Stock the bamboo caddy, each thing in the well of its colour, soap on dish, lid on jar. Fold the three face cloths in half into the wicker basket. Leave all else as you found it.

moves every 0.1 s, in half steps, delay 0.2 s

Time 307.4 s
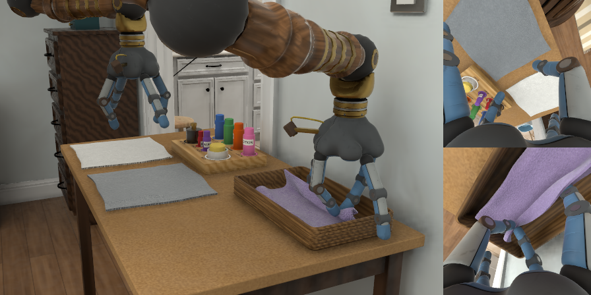C516 R559594470500600500593500537002t500482677i616500677m500503678r385500677e494501390 L448568553500600500418500442095t500557679i646500657m500443679r356500659e363494614

hold
hold
hold
hold
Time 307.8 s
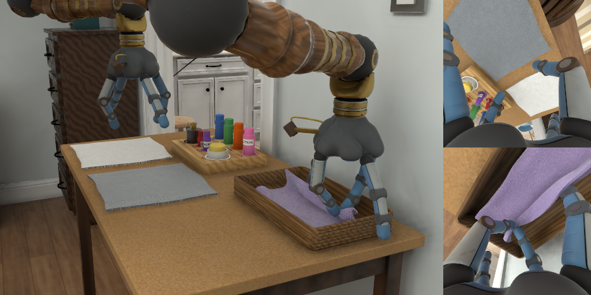C516 R559594470500600500593500537002t500482677i616500677m500503678r385500677e494501390 L448568553500600500418500442095t500557679i646500657m500443679r356500659e363494614

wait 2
R500500500t500509495i501500499m500483489r498500499
R502502501t500503498i511500494m500497495r488500494
R503500502t500495501i523500486m500516500r479500489
R504500501t500491502i522500487m500527503r477500486
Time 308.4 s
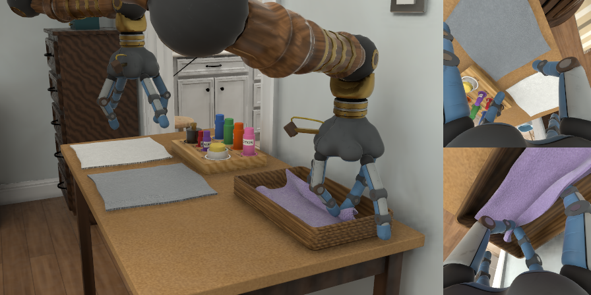C516 R559594470500600500593500537002t500482677i618500676m500503678r382500676e494501391 L448568553500600500418500442095t500557679i646500657m500443679r356500659e363494614

R503500499t500489503i516500489m500526502r482500488
R501498498t500494502i510500492m500516502r489500491
Ri508500494m500505500r492500493
R498498499
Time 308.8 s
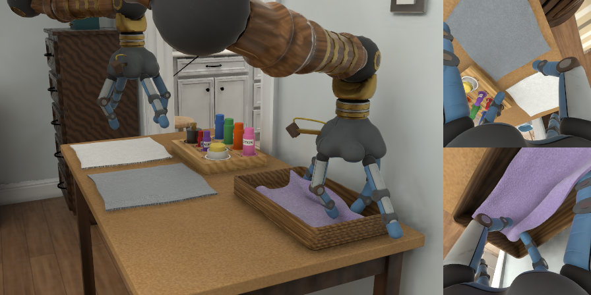C516 R560594471500600500593500537036t500472679i640500662m500528679r358500662e494501392 L448569553500600500418500442095t500557679i646500657m500443679r356500659e363494614

Rm500499500
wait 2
R498496499
R498494499
R498492499
